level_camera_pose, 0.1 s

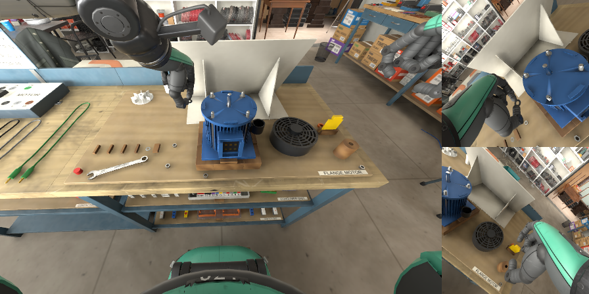R 317 135 249, 0 100 1, -20 -1 98, 24, tips 16 20 106, 17 74 107, 7 43 74, -10 40 66, -21 39 60. L -81 212 309, -1 100 0, -16 0 -99, 3, tips 18 -34 106, 18 -58 108, 6 -45 64, -10 -42 58, -22 -41 52. Base. Head -2 43. Camera 411, 0 78 63, 100 0 0
R579534312500600501480499598024t500500500i500500500m500500500r500500500l500500500 L480553327499600500484500401003t500500500i500500500m500500500r500500500l500500500 B500500500 E500500

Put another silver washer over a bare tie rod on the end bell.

Ri499500500r500500499l500500499 L488549323500600499479499402000t500496498i501505498l501500500
